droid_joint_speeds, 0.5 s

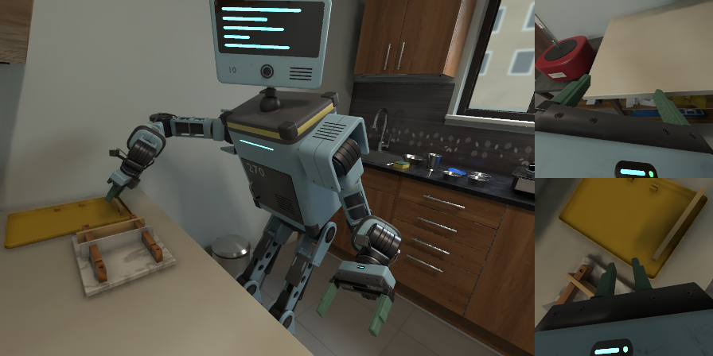R joints 116 56 -101 118 -129 91 111, 529 -343 915, 42 -41 -81, -72 -69 -2, 28. L joints -11 2 52 144 55 -54 130, 308 471 890, 90 15 -41, -4 -91 -42, 110. Torso joints 410. Base. Camera 710 636 1300, -66 -69 -31, -74 67 7

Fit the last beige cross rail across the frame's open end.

[-0.01, 0.03, 0.03, -0.16, 0.18, 0.27, 0.44, 0.74, 0.00, 0.00, 0.00, 0.00, 0.00, 0.00, 0.00, 0.00, 0.000, 0.000, 0.000, 0.000]
